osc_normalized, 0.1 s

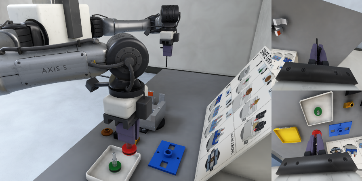R 545 -380 137, 0 0 -100, 4 100 0, 7. L 471 200 186, 0 0 -100, 0 100 0, 5. Base. Camera 701 -684 390, -38 83 -40, 91 41 -2

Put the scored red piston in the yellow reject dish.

[0.026, -0.147, 0.001, 0.000, 0.000, 0.000, 1.00, 0.000, 0.000, 0.000, 0.000, 0.000, 0.000, 1.00, 0.000, 0.000, 0.000]
